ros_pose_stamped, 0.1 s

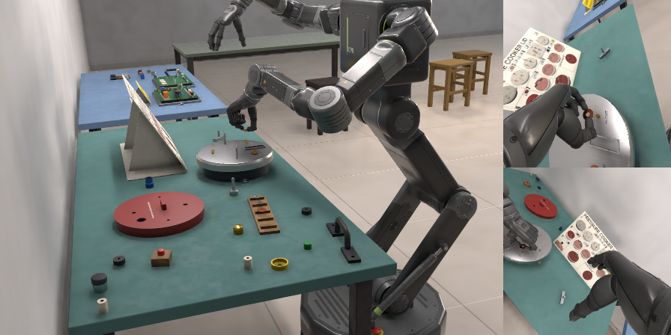R 394 -347 358, 0 0 -100, 94 34 0, 96, tips 15 -12 123, 21 106 124, 4 106 125, -13 107 122, -28 104 102. L 419 -101 110, 0 0 -100, -52 86 0, 9, tips 18 -30 107, 18 -62 108, 6 -45 65, -10 -42 57, -22 -41 52. Base. Camera 840 1575 609, -24 -91 -34, -96 27 -5
right_pose: {position: {x: 0.3941, y: -0.3471, z: 0.3575}, orientation: {x: 0.574, y: 0.819, z: 0.000, w: 0.000}}
right_gripper: {position: 0.0960}
right_thumb: {thumb_x: 0.0150, thumb_y: -0.0121, thumb_z: 0.1230}
right_index: {index_x: 0.0211, index_y: 0.1057, index_z: 0.1242}
right_middle: {middle_x: 0.0040, middle_y: 0.1064, middle_z: 0.1253}
right_ring: {ring_x: -0.0125, ring_y: 0.1068, ring_z: 0.1216}
right_little: {little_x: -0.0282, little_y: 0.1044, little_z: 0.1022}
left_pose: {position: {x: 0.4188, y: -0.1007, z: 0.1101}, orientation: {x: -0.268, y: 0.963, z: 0.001, w: 0.000}}
left_gripper: {position: 0.0085}
left_thumb: {thumb_x: 0.0179, thumb_y: -0.0299, thumb_z: 0.1070}
left_index: {index_x: 0.0179, index_y: -0.0619, index_z: 0.1080}
left_middle: {middle_x: 0.0065, middle_y: -0.0449, middle_z: 0.0646}
left_ring: {ring_x: -0.0099, ring_y: -0.0417, ring_z: 0.0574}
left_little: {little_x: -0.0217, little_y: -0.0414, little_z: 0.0519}
base: {forward: 0.0000, left: 0.0000, turn_left: 0.000}

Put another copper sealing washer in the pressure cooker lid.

right_pose: {position: {x: 0.3938, y: -0.3467, z: 0.3578}, orientation: {x: 0.574, y: 0.819, z: 0.001, w: 0.000}}
right_thumb: {thumb_x: 0.0149, thumb_y: -0.0120, thumb_z: 0.1231}
right_index: {index_x: 0.0211, index_y: 0.1056, index_z: 0.1242}
right_middle: {middle_x: 0.0039, middle_y: 0.1063, middle_z: 0.1253}
right_ring: {ring_x: -0.0126, ring_y: 0.1067, ring_z: 0.1216}
right_little: {little_x: -0.0282, little_y: 0.1043, little_z: 0.1022}
left_pose: {position: {x: 0.4209, y: -0.1061, z: 0.1079}, orientation: {x: -0.269, y: 0.963, z: -0.001, w: 0.002}}
left_gripper: {position: 0.0000}
left_thumb: {thumb_x: 0.0176, thumb_y: -0.0322, thumb_z: 0.1052}
left_index: {index_x: 0.0182, index_y: -0.0579, index_z: 0.1065}
left_middle: {middle_x: 0.0065, middle_y: -0.0450, middle_z: 0.0646}
left_ring: {ring_x: -0.0104, ring_y: -0.0412, ring_z: 0.0581}
left_little: {little_x: -0.0214, little_y: -0.0414, little_z: 0.0517}
base: {forward: -0.0001, left: 0.0002, turn_left: 0.000}
